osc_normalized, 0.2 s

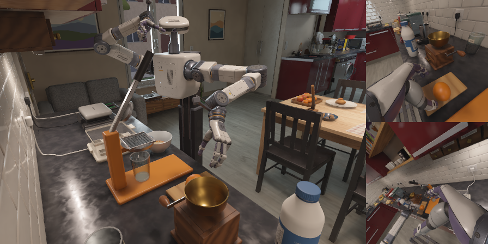R 310 110 529, 5 92 -38, 99 -9 -8, 96, tips 15 -12 123, 21 106 124, 4 106 125, -13 107 122, -28 104 102. L 554 595 108, 45 -18 -87, -42 -91 -3, 76, tips 15 -1 124, 24 -92 126, 7 -92 125, -10 -40 66, -21 -39 59. Base. Camera 1092 946 516, -70 -60 -39, -64 77 -3

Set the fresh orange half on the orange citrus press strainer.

[0.000, 0.000, 0.000, 0.000, 0.000, 0.000, -1.00, 0.000, 0.000, 0.000, 0.000, 0.000, 0.000, 0.000, 0.000, 0.000, 0.000, 0.000, 0.000, 0.000, 0.000, 0.000, 0.052, 0.007, -0.055, -0.016, -0.004, 0.002, -0.57, 0.000, 0.000, 0.000, 0.000, 0.000, 0.000, 0.000, 0.000, 0.000, 0.000, 0.000, 0.000, 0.000, 0.000, 0.000, 0.000, 0.000, 0.000]
